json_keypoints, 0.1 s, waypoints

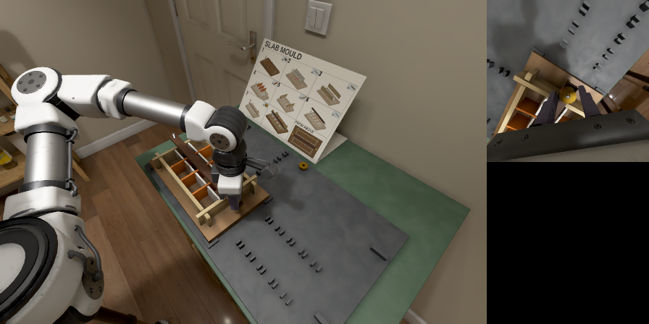R 585 32 107, 0 -1 -100, -69 -72 1, 40. Base. Camera 412 -240 596, 40 53 -74, 77 -64 -4
{"arm": {"points": [585.1, 32.9, 226.8, 605.9, 53.3, 106.6, 564.3, 10.0, 107.0]}, "base": [0.0, 0.0, 0.000]}

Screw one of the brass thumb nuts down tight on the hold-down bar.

{"arm": {"points": [585.1, 32.2, 227.1, 592.3, 60.7, 106.9, 578.1, 2.4, 107.3]}, "base": [-0.1, -0.1, 0.000]}
